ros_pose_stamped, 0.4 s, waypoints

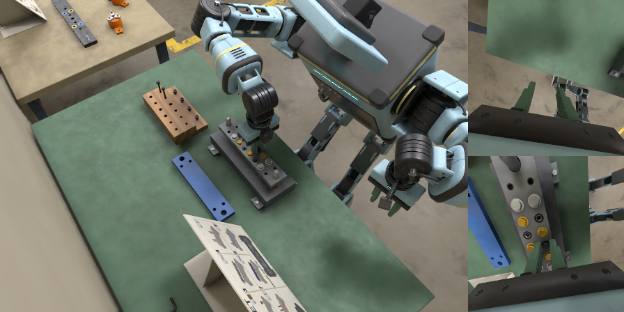R 453 -34 110, 0 -1 -100, -100 10 0, 16. L 371 333 173, 0 1 -100, 0 -100 -1, 42. Base. Camera 916 437 1028, -35 -44 -82, -76 65 -3
right_pose: {position: {x: 0.4526, y: -0.0342, z: 0.1096}, orientation: {x: 0.671, y: -0.741, z: 0.002, w: 0.004}}
right_gripper: {position: 0.0159}
left_pose: {position: {x: 0.3709, y: 0.3330, z: 0.1726}, orientation: {x: -1.000, y: 0.002, z: -0.002, w: 0.005}}
left_gripper: {position: 0.0422}
base: {forward: 0.0000, left: 0.0000, turn_left: 0.000}

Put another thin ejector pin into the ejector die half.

right_pose: {position: {x: 0.4525, y: -0.0343, z: 0.1255}, orientation: {x: 0.670, y: -0.742, z: 0.002, w: 0.004}}
left_pose: {position: {x: 0.3709, y: 0.3330, z: 0.1726}, orientation: {x: -1.000, y: 0.002, z: -0.002, w: 0.004}}
